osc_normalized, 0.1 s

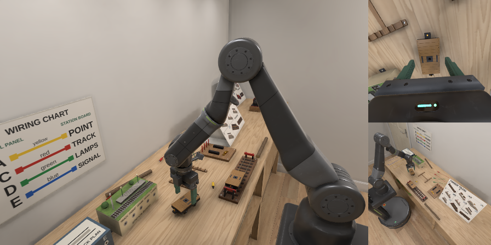R 516 28 64, 0 -1 -100, -97 25 0, 80. Base. Camera 149 589 651, 49 -79 -38, -86 -51 -6

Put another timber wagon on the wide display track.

[0.000, -0.003, -0.050, 0.000, 0.000, 0.000, -0.45, 0.000, 0.000, 0.000]
